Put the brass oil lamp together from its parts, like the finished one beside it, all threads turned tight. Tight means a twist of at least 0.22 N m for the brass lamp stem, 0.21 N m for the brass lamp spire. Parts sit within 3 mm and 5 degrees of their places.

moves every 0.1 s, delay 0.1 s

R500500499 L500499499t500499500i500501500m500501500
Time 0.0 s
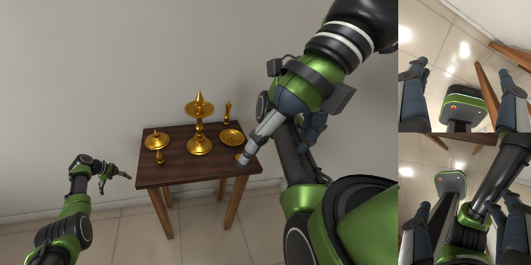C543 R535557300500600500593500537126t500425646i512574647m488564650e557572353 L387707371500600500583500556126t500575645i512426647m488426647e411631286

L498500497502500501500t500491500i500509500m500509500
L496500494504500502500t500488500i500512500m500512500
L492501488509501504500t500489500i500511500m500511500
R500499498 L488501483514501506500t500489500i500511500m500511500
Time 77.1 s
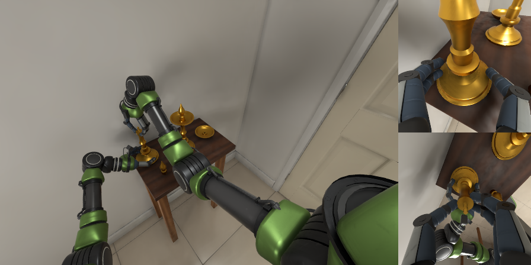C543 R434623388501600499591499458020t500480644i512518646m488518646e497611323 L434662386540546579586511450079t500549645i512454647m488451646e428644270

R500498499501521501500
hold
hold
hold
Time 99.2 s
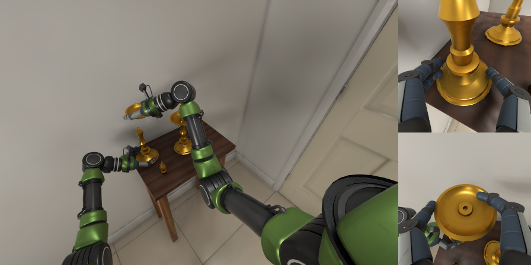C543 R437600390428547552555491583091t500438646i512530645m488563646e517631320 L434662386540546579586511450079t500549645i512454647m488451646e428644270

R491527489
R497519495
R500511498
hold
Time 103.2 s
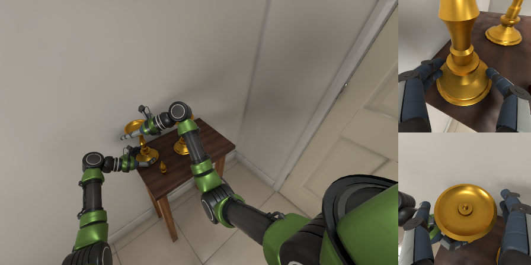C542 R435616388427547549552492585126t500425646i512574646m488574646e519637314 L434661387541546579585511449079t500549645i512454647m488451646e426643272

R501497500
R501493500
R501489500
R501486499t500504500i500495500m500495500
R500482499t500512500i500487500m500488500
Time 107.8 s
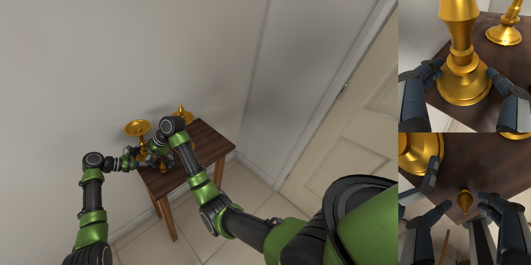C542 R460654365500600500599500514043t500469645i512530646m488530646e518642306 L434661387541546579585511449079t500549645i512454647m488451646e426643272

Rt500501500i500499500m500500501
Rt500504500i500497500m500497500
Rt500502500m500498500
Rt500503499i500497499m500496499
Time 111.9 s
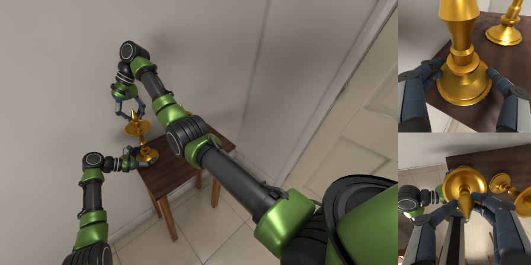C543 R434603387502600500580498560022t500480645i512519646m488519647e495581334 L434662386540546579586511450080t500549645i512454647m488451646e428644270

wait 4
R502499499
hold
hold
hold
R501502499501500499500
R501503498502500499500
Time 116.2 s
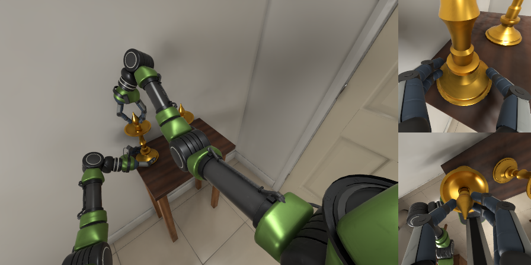C543 R434607387501600500599499512024t500478645i512519647m488519647e496596331 L434662386540546579586511450080t500549645i512454647m488451646e428644270

R500499500501564501500t500512495m500491497
R501498500501549502500t500510497i500493498m500493498
R501498500501522501500t500503500i500498500m500498500 Lt500499500
R501498499501495501500t500499500i500501500m500501500
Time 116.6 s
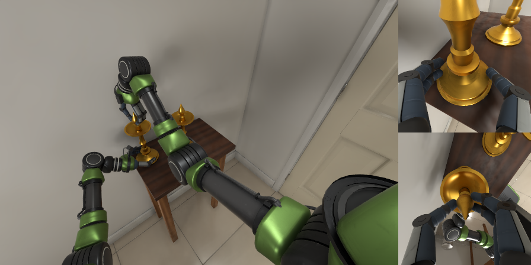C543 R434607388500600500589500455024t500478645i512519646m488519646e495603327 L434662386540546579586511450080t500549645i512454647m488451646e428644270

R501499499500466500500t500498500i500502500m500502500
R501499499500444500500t500497500i500503500m500503500
R501499499500430500500t500497500i500503500m500503500
R501499499500426500500
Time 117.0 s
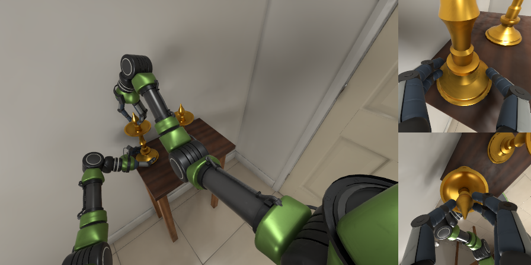C543 R434607387501600500600499498030t500475645i512522646m488522647e496598330 L434662386540546579586511450079t500549645i512454647m488451646e428644270

R500499499499436501500i500502500m500503500
R500499498499452501500t500504500i500496500m500496500
R500499499499479501500t500511500i500488500m500488500
R501499499500505501500t500511500
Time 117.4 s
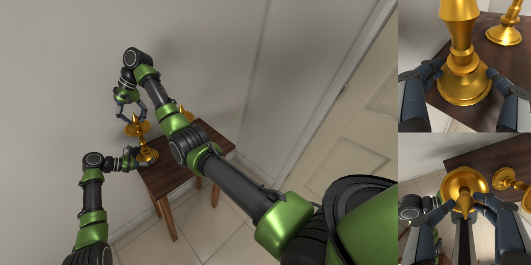C543 R434607387501600500585499553025t500478645i512521647m488520647e496587333 L434662386540546579586511450079t500549645i512454647m488451646e428644270

R501500500500534501500t500503500i500499499m500499499
R500501500500556500500t500505497i500497497m500496497
R500501500500570500500t500510495i500493496m500493496
R500500500500573501500t500513495i500490497m500490497
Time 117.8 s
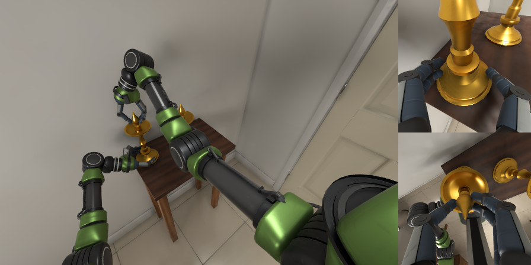C543 R434607387501600500599499511024t500478645i512519646m488519646e496596331 L434662386540546579586511450079t500549645i512454647m488451646e428644270

R500499500501564501500
R501498500501550501500
R501498500501531501500
hold
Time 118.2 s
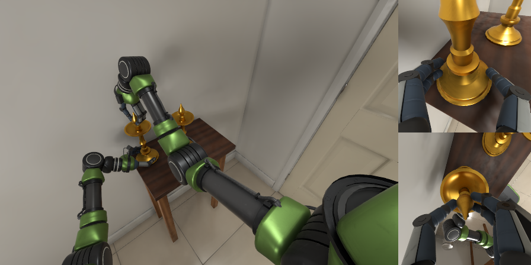C543 R434607388500600500588500453023t500479645i512519646m488518647e494603326 L434662386540546579586511450079t500549645i512454647m488451646e428644270

hold
hold
R501499500500501500500
hold
hold
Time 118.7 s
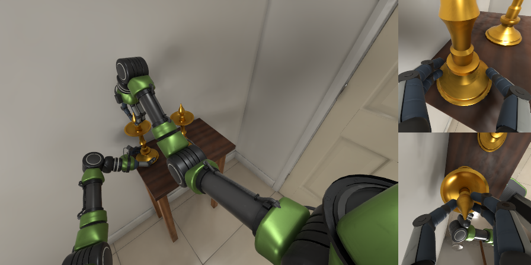C543 R434607388500600500586500448023t500479645i512519646m488519647e494603326 L434662386540546579586511450079t500549645i512454647m488451646e428644270

R501499499500490500500t500509497i500493498m500493498
R501499499500478500500t500503499i500498499m500497499
R501499499500459500500t500499500i500501500m500501500
R501499499500442500500t500498500i500502500m500502500
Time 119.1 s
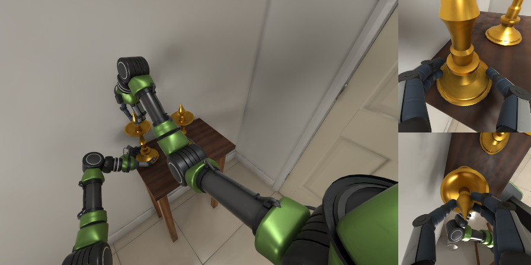C543 R434607388501600500593499464025t500478645i512520647m488519647e495602327 L434662386540546579586511450079t500549645i512454647m488451646e428644270

R501499499500430501500t500497500i500503500m500504500
R501499499500426501500t500497500i500504500m500504500
R501499499499436502500
R500499498499451502500t500504500i500495500m500495500
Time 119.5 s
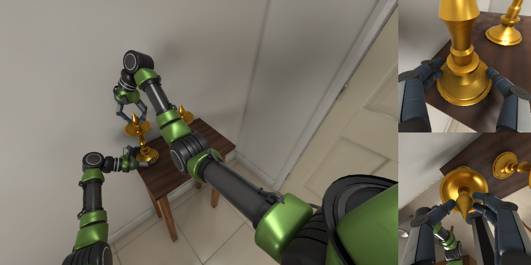C543 R435607387501600501593499536032t500474645i512524647m488523647e496592332 L434662386540546579586511450079t500549645i512454647m488451646e428644270

R500499499499479501500t500511500i500488500m500488500
R501499499500505501500t500511500i500488500
R501499500500534500500t500501499i500498499m500498499
R501500500500556500500t500506497i500495497m500495497
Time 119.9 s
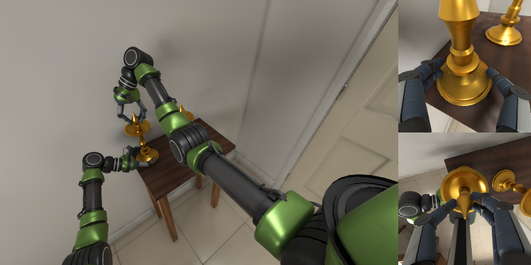C543 R435606387500600500589500545025t500477647i512519648m488519648e496590333 L434662386540546579586511450079t500549645i512454647m488451646e428644270

R500501500500570500500t500512495i500492496m500492496
R500500500500574501500t500514495i500491496m500491496
R500499500501564501500t500514495i500490496m500490496
R500499500501548501500t500510497i500493498m500492498
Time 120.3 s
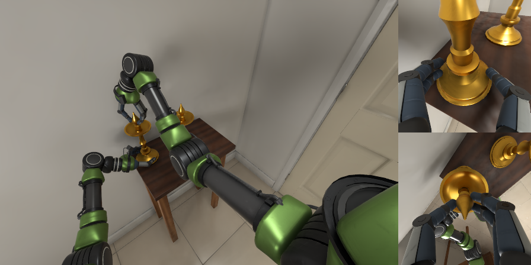C543 R435607388501600499596499473023t500478645i512519646m488518646e495601328 L434662386540546579586511450079t500549645i512454647m488451646e428644270

R501498500501521501500t500503499i500497499m500497499
R501498499501495500500t500499500i500501500m500501500
R501499499500466500500t500497500i500502500m500502500
R501499499500445500500t500497500i500503500m500503500
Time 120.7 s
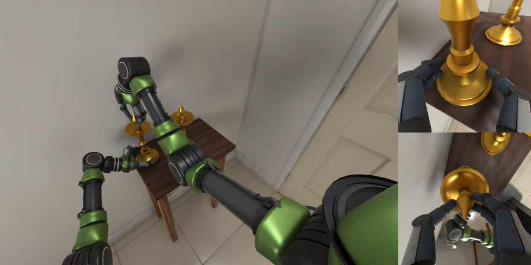C543 R435607388500600500594500465027t500476645i512521647m488520647e495602327 L434662386540546579586511450079t500549645i512454647m488451646e428644270

R501499499500431500500t500496500i500504500m500504500
R501499499500427501500
R500499499499436501500t500499500i500503500m500504500
R500499498499451501500t500504500i500495500m500495500
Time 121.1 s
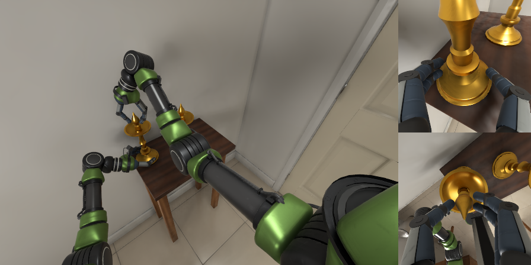C543 R435607387501600501593499536034t500472645i512524647m488524647e496592332 L434662386540546579586511450079t500549645i512454647m488451646e428644270

R500499499499478501500t500512500i500488500m500487500
R501499499500505501500i500488500
R501500500500534500500t500506500i500498499m500498499
R500500500500556500500t500505497i500495497m500496497
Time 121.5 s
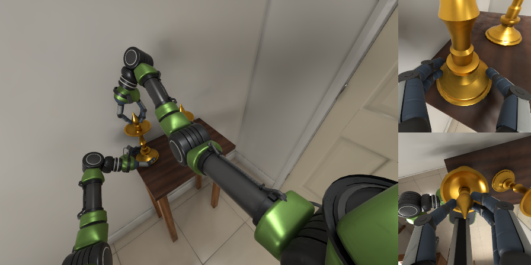C543 R435606387500600500590500545024t500477647i512520648m488518648e496590333 L434662386540546579586511450079t500549645i512454647m488451646e428644270

R500501500500570500500t500510495i500492496m500492496
R500500500500574501500t500513495i500489496m500489496
R501499500501564501500t500513495
R501498500501548501500t500510497i500492498m500493498
